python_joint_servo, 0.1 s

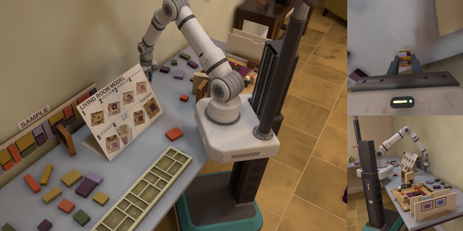R joints 57 48 99 0 32 5, 360 -467 45, 0 0 -100, 88 48 0, 30. Torso joints 572. Base. Camera 475 976 1102, -14 -72 -68, -98 17 1
arm.servo_j([0.998, 0.845, 1.733, -0.006, 0.561, 0.079])
arm.gripper.move(0.030)
torso.move(0.572)
base.move(0.000, 0.000, 0.000)

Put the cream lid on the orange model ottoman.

arm.servo_j([1.108, 0.787, 1.832, -0.004, 0.520, 0.025])
arm.gripper.move(0.026)
